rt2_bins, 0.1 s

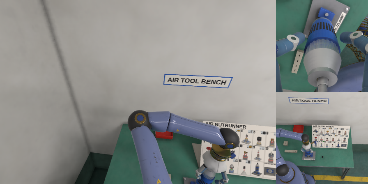R 228 -276 160, 0 0 -100, -85 53 0, 67, tips 0 -41 147, 36 21 146, -36 21 147. Base. Camera 27 125 789, 83 -25 -51, -28 -96 0

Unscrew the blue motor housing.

0 128 128 128 128 128 130 184 128 129 128 126 127 128 130 127 128 128 128 128
